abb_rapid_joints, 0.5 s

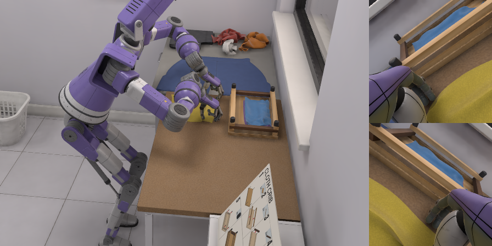R joints 94 26 -82 118 31 -94 84, 471 2 15, -3 1 -100, 100 2 -3, 44, tips 15 17 124, 24 76 125, 6 76 125, -10 40 65. L joints 109 64 -99 129 37 -67 79, 471 201 15, -1 0 -100, -100 -2 1, 38, tips 15 -22 124, 24 -75 125, 6 -75 124, -10 -40 64. Torso joints 373. Base. Camera 502 -1955 1209, -7 84 -53, 99 10 3
T_ROB_R: MoveAbsJ [94.2,26.0,-82.5,118.0,31.5,-94.0,84.4], vmax, fine, tool0;
T_ROB_R: g_MoveTo 43.7;
T_ROB_R: Set_thumb [15.0,17.4,124.2];
T_ROB_R: Set_index [23.9,76.5,125.3];
T_ROB_R: Set_middle [6.3,75.7,125.0];
T_ROB_R: Set_ring [-10.4,40.2,65.3];
T_ROB_L: MoveAbsJ [108.9,64.3,-99.2,128.9,37.2,-67.1,78.9], vmax, fine, tool0;
T_ROB_L: g_MoveTo 38.4;
T_ROB_L: Set_thumb [14.9,-21.6,123.7];
T_ROB_L: Set_index [23.6,-75.3,125.2];
T_ROB_L: Set_middle [6.4,-74.7,124.2];
T_ROB_L: Set_ring [-10.1,-40.4,63.7];
Set_torso [373.4];
Set_base [0.0,0.0,0.0];

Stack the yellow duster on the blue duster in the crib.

T_ROB_R: MoveAbsJ [94.3,26.1,-83.1,117.8,31.5,-93.7,84.8], vmax, fine, tool0;
T_ROB_R: g_MoveTo 29.1;
T_ROB_R: Set_thumb [15.9,28.2,123.4];
T_ROB_R: Set_index [23.6,69.9,124.7];
T_ROB_R: Set_middle [6.3,70.3,124.1];
T_ROB_R: Set_ring [-10.1,40.8,60.4];
T_ROB_L: MoveAbsJ [108.9,64.2,-99.3,128.6,37.6,-67.0,78.7], vmax, fine, tool0;
T_ROB_L: g_MoveTo 33.0;
T_ROB_L: Set_thumb [15.6,-25.0,124.0];
T_ROB_L: Set_index [23.6,-71.8,125.2];
T_ROB_L: Set_middle [6.4,-71.9,125.5];
T_ROB_L: Set_ring [-10.1,-40.5,66.0];
Set_base [0.0,-0.2,0.0];
